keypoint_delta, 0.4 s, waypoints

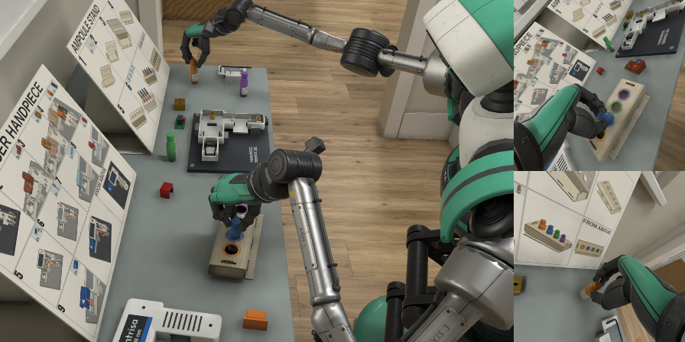R -132 655 1284, -12 99 8, -84 -15 52, 15, tips 16 32 124, 23 63 125, 6 61 125, -10 40 66, -21 39 59. L 4 649 653, -3 100 1, 81 3 -59, 10, tips 15 -32 124, 24 -57 125, 6 -58 125, -10 -43 56, -22 -42 51. Base. Camera 723, 4 63 78, 100 -6 0

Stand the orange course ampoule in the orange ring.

R500500500496499503505500497t499500500i500496500m500495500r500500500l500500500 L500501500506499496493499505t500505500i500494500m500494500r500501500l501501501 B500500500
